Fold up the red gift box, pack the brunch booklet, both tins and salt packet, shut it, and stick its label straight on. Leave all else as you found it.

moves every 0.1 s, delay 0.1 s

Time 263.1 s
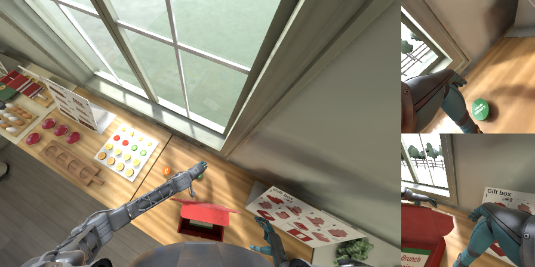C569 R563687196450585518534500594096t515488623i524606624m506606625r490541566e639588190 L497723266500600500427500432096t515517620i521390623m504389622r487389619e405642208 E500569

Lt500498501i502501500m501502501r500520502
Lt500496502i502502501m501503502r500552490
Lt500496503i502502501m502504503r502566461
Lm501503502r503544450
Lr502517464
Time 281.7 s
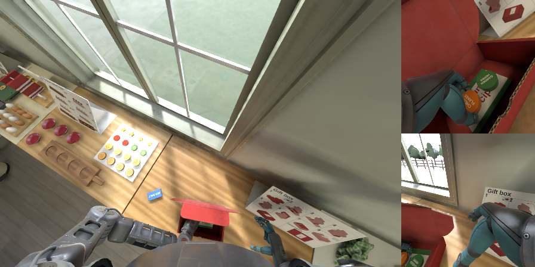C569 R563687196450585518534500594096t515488623i524606624m506606625r490541566e639588190 L494735203500600501448501415049t515488624i524424625m506424625r490458556e407642214 E500569

Lt500501500i500501500m500501500
Lt500502500i500498500m500498500
Lt500504500i500496500m500496500
Lt500508500i500488500m500488500r500501502
Li500486500m500487500r500501505
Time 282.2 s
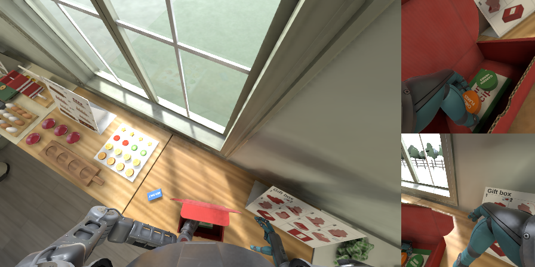C569 R563687196450585518534500594096t515488623i524606624m506606625r490541566e639588190 L494735203500600500447501415055t515492624i524423625m506421625r490458556e407642214 E500569

L500502501t500502500i500485500m500487500r500502506
Li500490499r500501506
L500498501t500498500m500494500r500500504
L500491501t500498500i500498500m500497501r500500503
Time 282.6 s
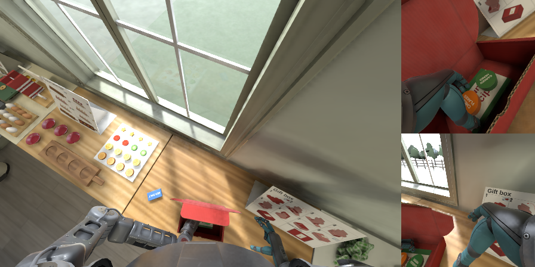C569 R563686196450585518534500594096t515488623i524606624m506606625r490541566e639588190 L494735203500600501447501415073t515496624i524407625m506409625r490460564e407642214 E500569

L495480502500498500500t500494500i500505501m500505500r500500501
L486471503500493500500t501489500i500509501m500509500r500500498
L475464504500488500500t500499500i500503500m500501500r500500501
L465459505500485500500t500505500i500501500m500500501e466481495
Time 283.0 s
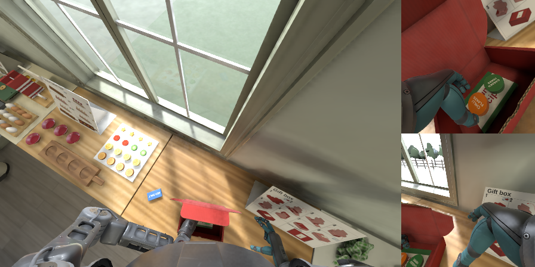C569 R563686196450585518534500594096t515488623i524606624m506606625r490541566e639588190 L490725204500600500454500411061t515488624i524412625m506413625r490460564e402640214 E500569

L455461506500483500500m500499500e461476495
L447466507500482501500e459471492
L442478509500481501500t500501500e460467492
L440493513501481500500e465466494
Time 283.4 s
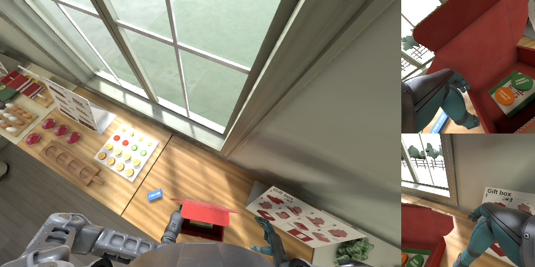C569 R563686196450584518534500594096t515488623i524606624m506606625r490541566e639588190 L469709206500600500478499403068t515494624i524411625m506412625r490460566e385630211 E500569

L441507520501481500500e471469497
L444516526500481500500e478475500
L448521532500482500500e485480503
L451522537500482501500
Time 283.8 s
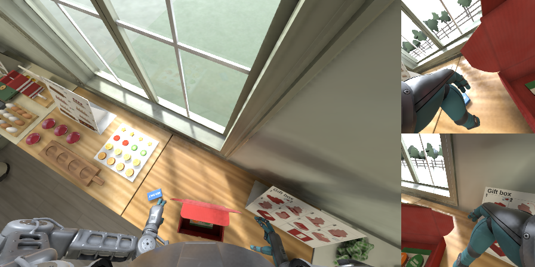C569 R563687196450585518534500594096t515488623i524606624m506606625r490541566e639588190 L445713216500600500506500400068t515495624i524412625m506412625r490460566e372617210 E500569

L455520539500482501500
L460517540500483500500
L471512530500487500500
L486505515
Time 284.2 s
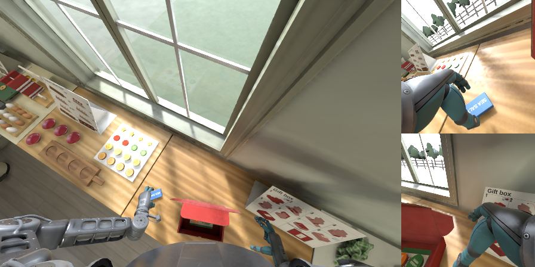C569 R563687196450585518534500594096t515488623i524606624m506606625r490541566e639588190 L426722233500600500531500405068t515495624i524412625m506412625r490460566e368611212 E500569

hold
hold
hold
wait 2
L501501499
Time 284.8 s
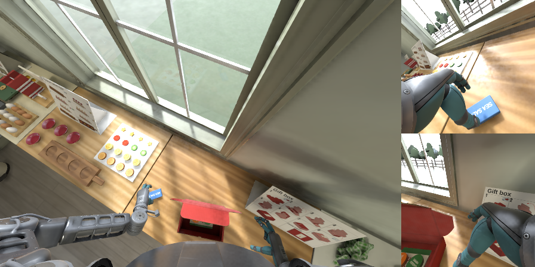C569 R563687196450585518534500594096t515488623i524606624m506606625r490541566e639588190 L424722235500600500534500406068t515495624i524412625m506412625r490460566e368610212 E500569

hold
hold
hold
L500511499500502500500t500501500i500499500m500498500
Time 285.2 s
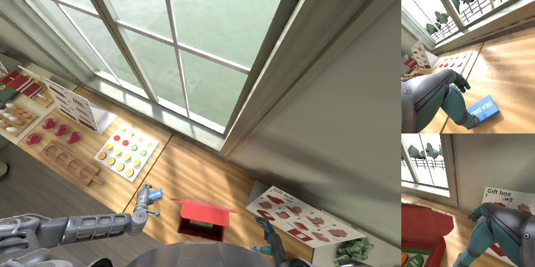C569 R563687196450585518534500594096t515488623i524606624m506606625r490541566e639588190 L424723234500600500534500406068t515495624i524412625m506412625r490460566e368610212 E500569

L500523497500504500500
L500526496500504500500t500501500
L500523497500503500500
L500518499500502500500
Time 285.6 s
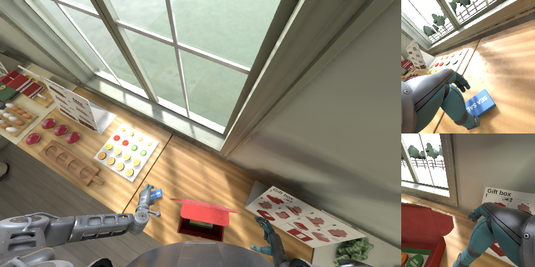C569 R565686200450585518534500594096t515488623i524606624m506606625r490541566e641587194 L426731238500600500529500404070t515495624i524411625m506410625r490460566e373614217 E500569

L500514500e507509504
L500512500
L500511500
L500507500
